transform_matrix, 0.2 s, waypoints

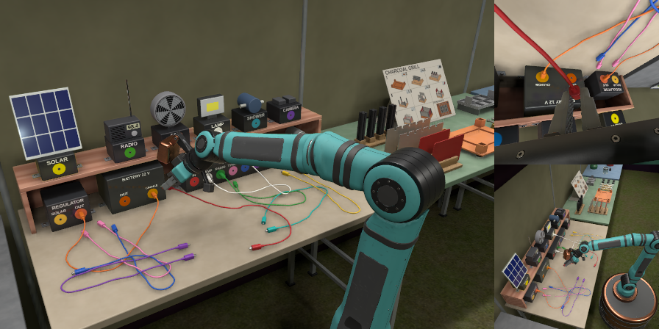R 566 344 164, 47 55 -69, -76 66 1, 12. Base. Camera -638 446 819, 86 -25 -45, -28 -96 -1
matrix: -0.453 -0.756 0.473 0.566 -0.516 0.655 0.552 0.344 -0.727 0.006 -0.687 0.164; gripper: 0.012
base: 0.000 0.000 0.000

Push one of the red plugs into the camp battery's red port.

matrix: -0.544 -0.614 0.572 0.586 -0.417 0.789 0.451 0.381 -0.728 0.007 -0.685 0.139; gripper: 0.000
